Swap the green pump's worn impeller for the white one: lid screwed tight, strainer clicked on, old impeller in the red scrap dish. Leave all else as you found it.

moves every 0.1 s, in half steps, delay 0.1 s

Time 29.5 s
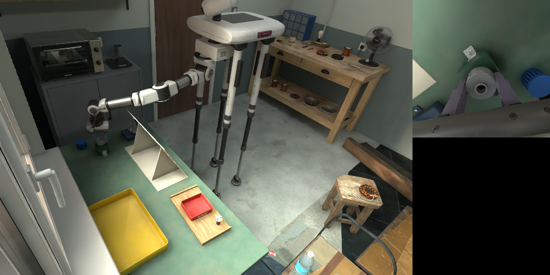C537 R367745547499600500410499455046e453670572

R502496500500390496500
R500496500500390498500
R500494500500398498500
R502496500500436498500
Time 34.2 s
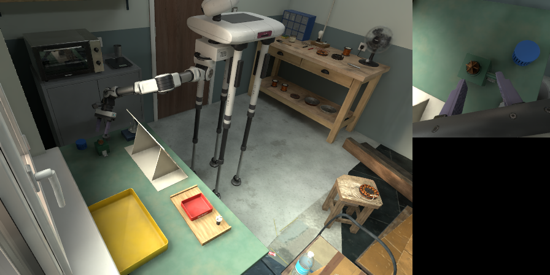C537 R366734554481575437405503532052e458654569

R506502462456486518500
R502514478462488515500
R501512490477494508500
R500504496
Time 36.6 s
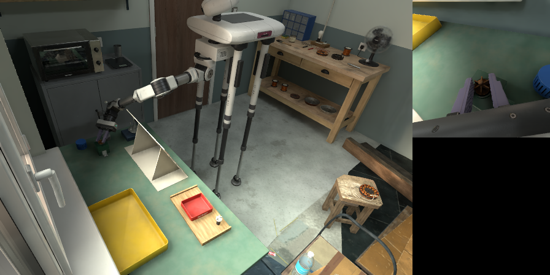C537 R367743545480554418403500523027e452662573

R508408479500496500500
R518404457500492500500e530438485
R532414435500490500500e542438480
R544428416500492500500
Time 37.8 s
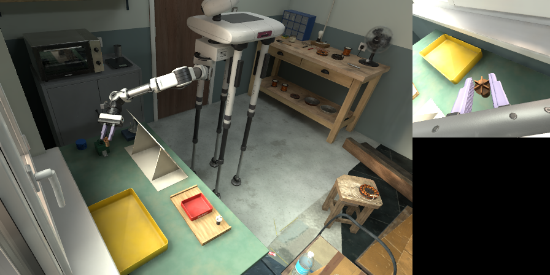C537 R397703499492554416400500509027e487639558

R584472413498494500500e563482492
R588472416500494500500
R592476418500496500500e574508487
R594478420500496500500e575512489
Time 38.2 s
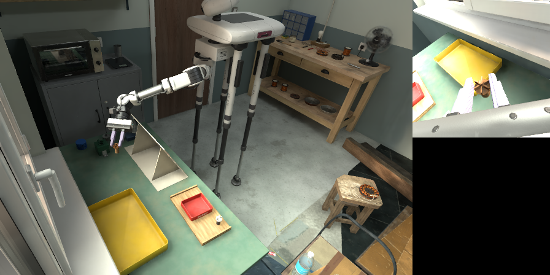C537 R415697480496554416400500505027e502637556

R598482423500496502500e569504494
R599480427500496502500
R603482431500496500500
R605486433498496500500
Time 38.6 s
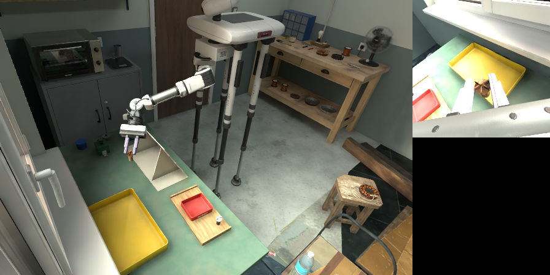C537 R436693464498554416400500502027e516638555

R608490438498496500500
R612494444
R615502450500498500500e559498512
R617510457500498500500
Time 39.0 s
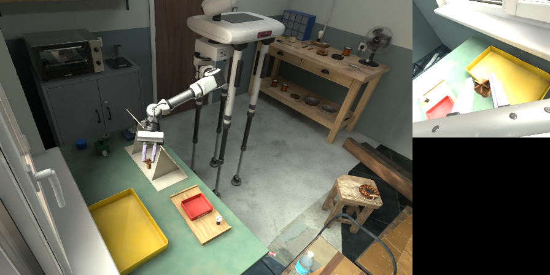C537 R460692451500554416400500500027e529638557

R618520467500498500500
R614534478500498500500
R607554492500498500500
R594574503500498500500
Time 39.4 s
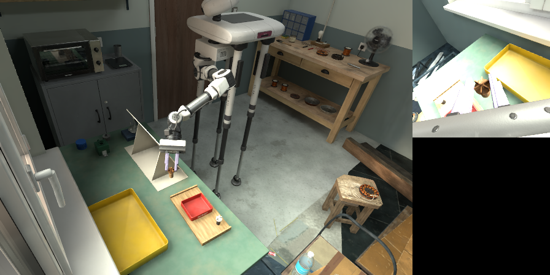C537 R485697444501554416400500499027e543641560

R575592511500496500500e545544508
R555606517e532552503
R535616517500496500500
R521618514
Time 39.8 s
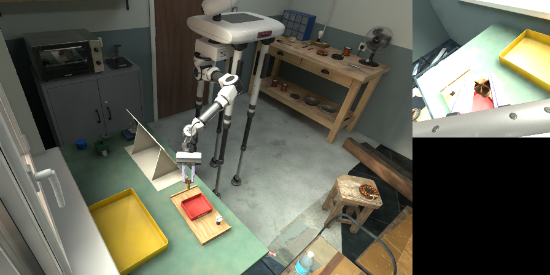C537 R500718447503554416400500497027e550653561

R511604509500496500500
R504578504e493552493
R500542502
hold
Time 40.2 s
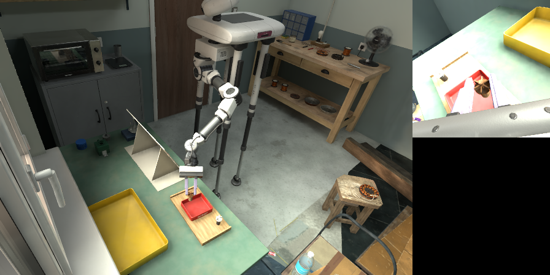C537 R502738448504554416400500494027e550665560

hold
hold
R503512512
R504526524
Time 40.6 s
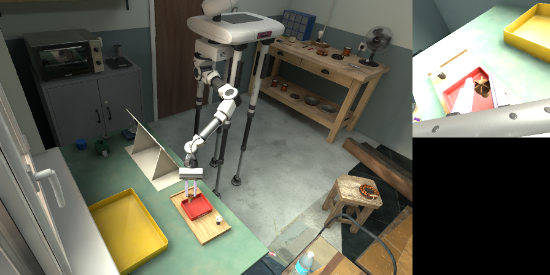C537 R502738449505554416400500494027e551666561

R504536520
R501540506
R500532500
R500520500
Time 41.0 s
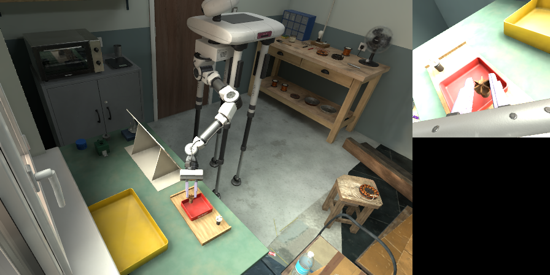C537 R502746452504554416400500494027e551672561

hold
hold
hold
R500500500500500500514
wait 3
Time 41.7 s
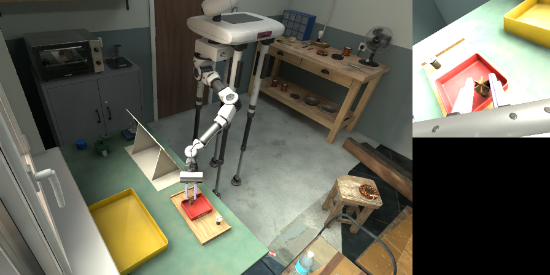C537 R502748452504554416400500494027e551672561

hold
hold
R500484500500498500500
R502454498500496500500e498462496
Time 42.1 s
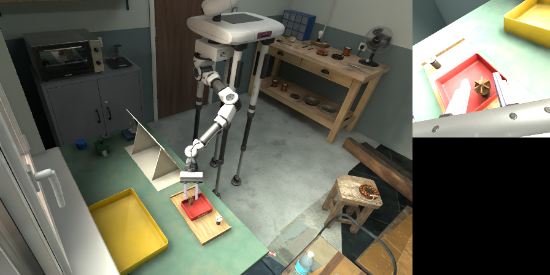C537 R502747452505554416400500494041e552672561

R519438488500490498505
R547444468500482498500
R573464451500478500503
R588480436500478500500e483502492
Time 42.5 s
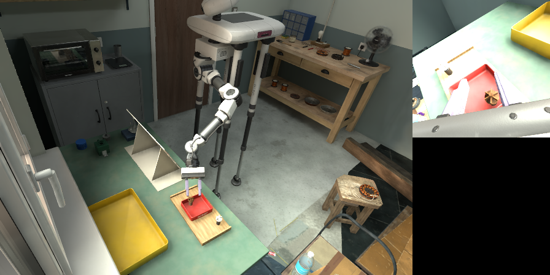C537 R509736447513554417401500485049e551665561

R597496433500478500500e471514487
R594508434498476500500
R579522449498476500500
R549536468500480500500
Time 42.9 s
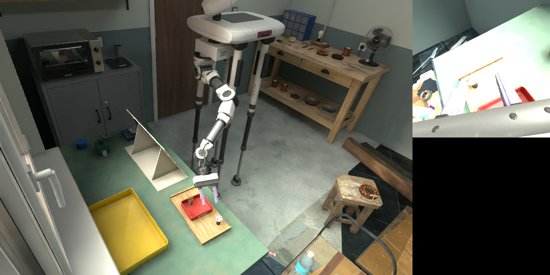C537 R529736433527553420405500468049e543671557

R523532486500486498503
R508518497
hold
hold
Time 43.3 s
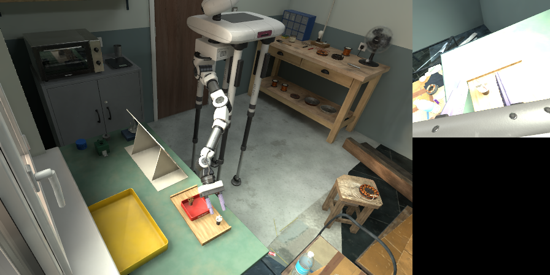C537 R534741430534553422408500460049e538675556

hold
hold
hold
R505516490500500500493
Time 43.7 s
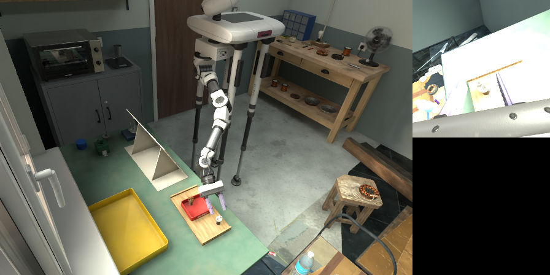C537 R534741430534553422408500460052e538675556

R510534481500500500488
R508538483
R505530488
R505514494
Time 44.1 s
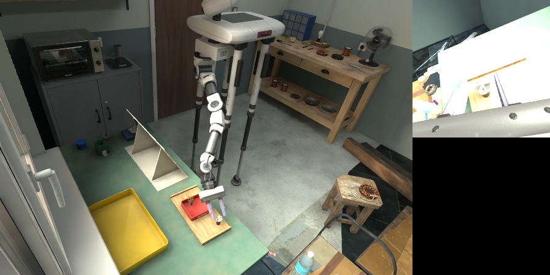C537 R536747427534553422408500460040e530683556

hold
R500500500
R500502500500500500477
hold
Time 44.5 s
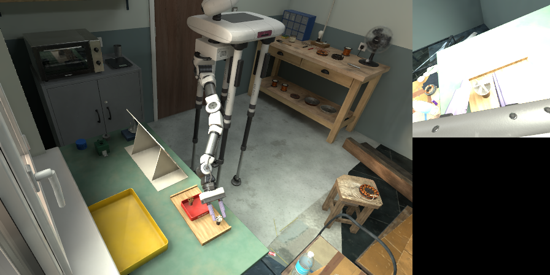C537 R536748427534553422408500460028e529684556

R500500500
hold
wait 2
R500464500
R498426500
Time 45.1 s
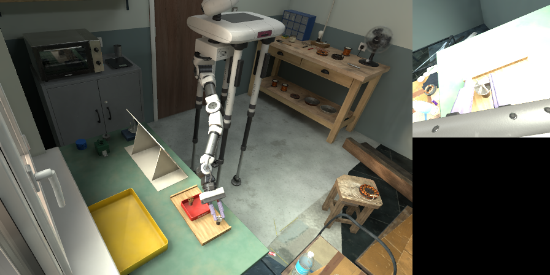C537 R536748427534553422408500460028e530682556

R488394503500504502500
R471384509500510502500e558410507
R452384520500510500500
R433394528500510500500
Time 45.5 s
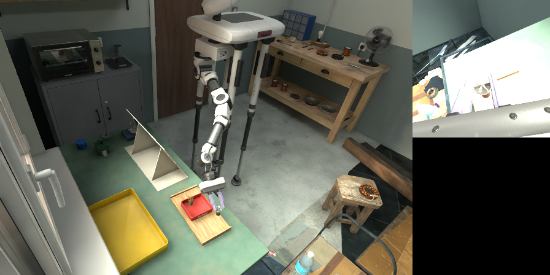C537 R532725428530553421407500464028e542664557

R415408532500508500500
R406418537500508500500e497428506
R396428543500508500500e489436505
R393436544500506500500e482450502
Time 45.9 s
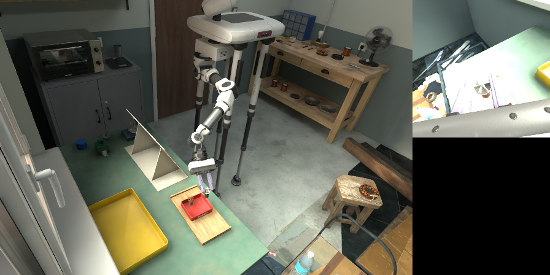C537 R514706436525553419405500470028e543649559

R389448546502506500500e474458500
R387456550502506500500e468464497
R385460552500506500500e462466496
R385466554500506500500
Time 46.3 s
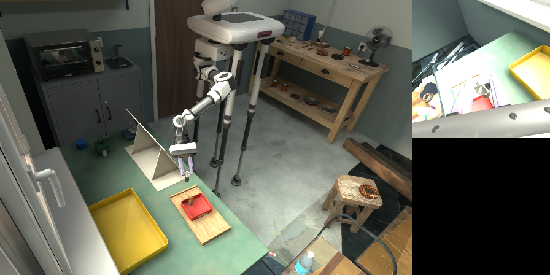C537 R490695447522553418403500475028e537641558

R382474555500506500500
R384480558500506500500
R386486560500508500500
R386490562500508500500
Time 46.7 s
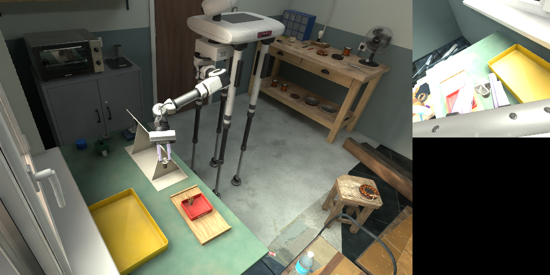C537 R465690459518553417402500479028e527638557

R386496562500506500500e436492494
R388502564500506500500e432494496
R389506568500508500500
R391512570500508500500
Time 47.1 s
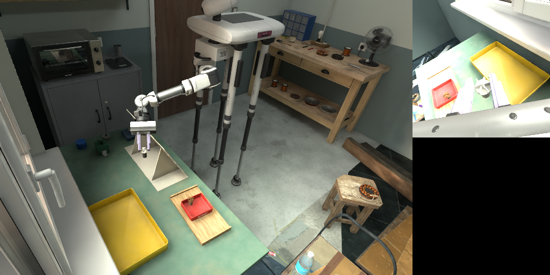C537 R441690473513553416401500484028e513637556

R393516572500510500500
R395520575500510500500
R396522577500510500500
R400526579500510500500
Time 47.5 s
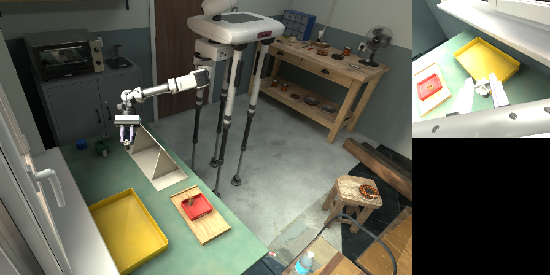C537 R418693489507553416400500491028e498640556

R404532581500510500500e425516511
R406536584500510500500
R408540586500512500500
R414542586500512500500
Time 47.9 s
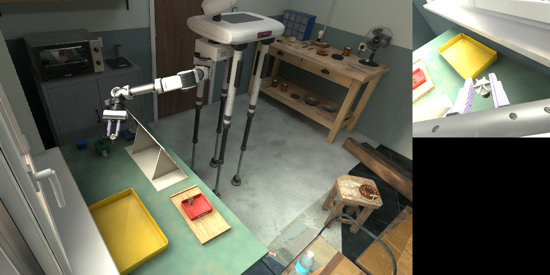C537 R397700506501553415400500499028e482645558

R417546589500512500500
R421550591500514500500
R427558592500514500500
R431564590500514500500
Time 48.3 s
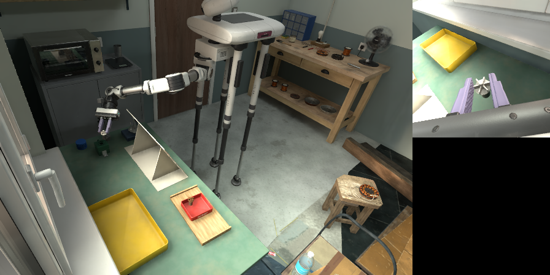C537 R380711526493553415400500509028e467652563

R440574587500516500500
R448580580500518500500
R467576555502514502500e468540519
R483566529502510502500e483532510
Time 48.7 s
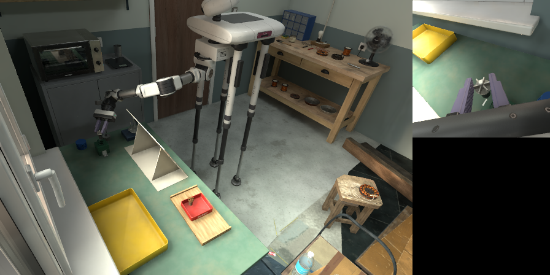C537 R368727543483553417402500520028e457662569

R495540508500506500500e491518505
R500514502
hold
hold
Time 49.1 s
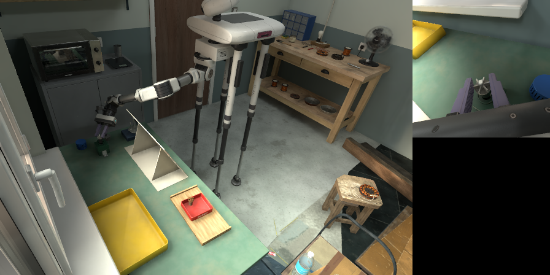C537 R366734545480553418403500523028e456664569

hold
hold
R500502498
R500506498
R500510498
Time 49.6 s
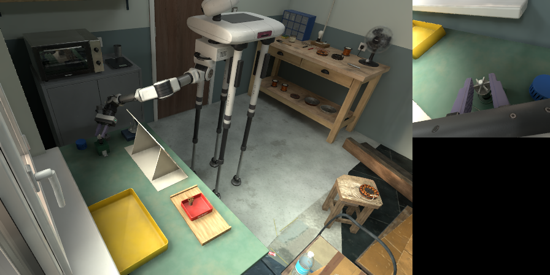C537 R367734545480553418403500523028e456664569

R500510500
R500512500
R500512500
R500512500
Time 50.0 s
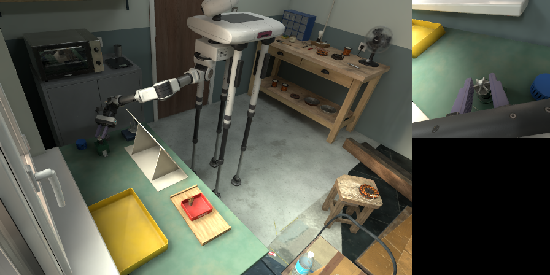C537 R367736545480553418403500523028e456666570

R500514500
R500512500
R500510500
R500510500
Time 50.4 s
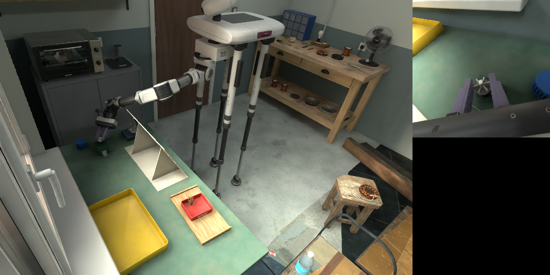C537 R367739545480553418403500523028e456667570

R500512500
R500512500
R500512500
R500512500
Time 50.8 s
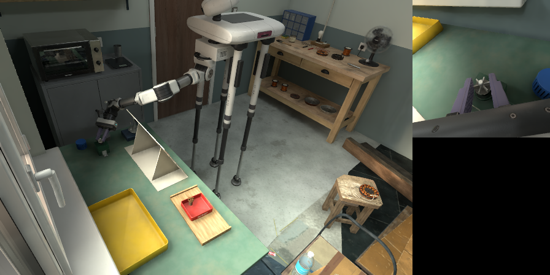C537 R367741545480553418403500523028e455669570

R500512500
R500510500
R500508500
hold
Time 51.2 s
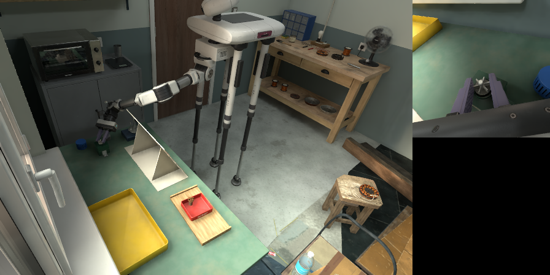C537 R367743545480553417403500523028e455670571

R500502500
hold
hold
hold
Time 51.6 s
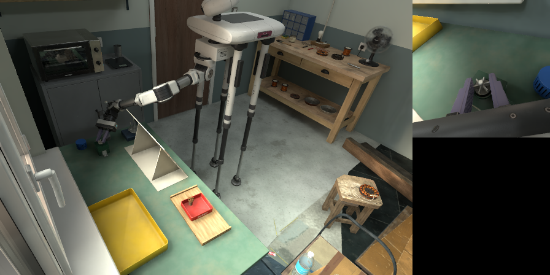C537 R366743545480553417403500523028e455670571

hold
hold
R500502500500500500514
hold
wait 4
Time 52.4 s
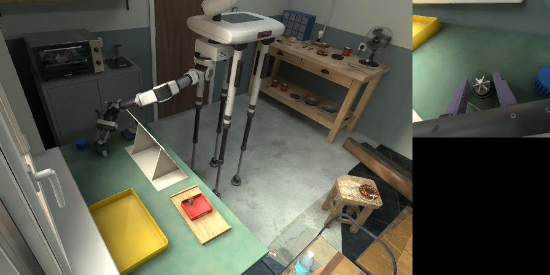C537 R366743545480553417403500523042e455670571

R502494498
R500476500504502498500
R498460502509508495507
R497464512517518486500
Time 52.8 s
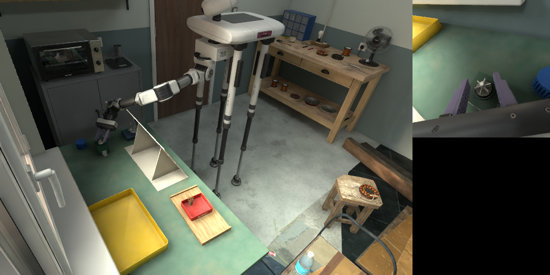C537 R366739545479555419403501526042e457667569

R496482522526526478512
R493494533532530475500
R492502543532530475508
R493512554532532475500
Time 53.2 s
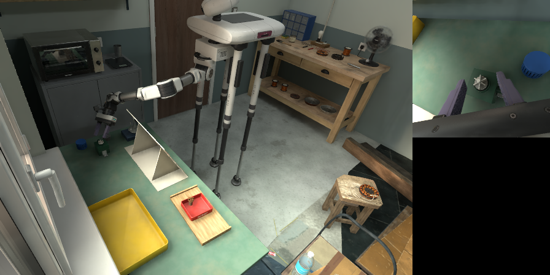C537 R365736552476575438412510546060e461661566

R492518560532532475506
R492520564532532475500
R492522566532530475504
R494526562532530475500
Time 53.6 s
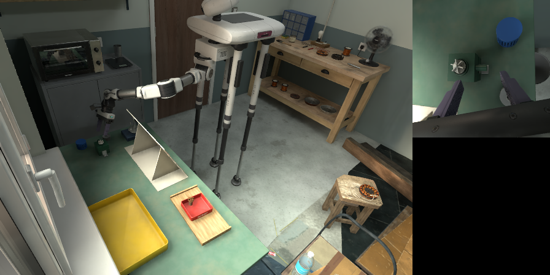C537 R364741565480591463427511568070e460663567

R495528558532532475500
R499530550532532475500
R500532538530530477500
R502536526528528479500
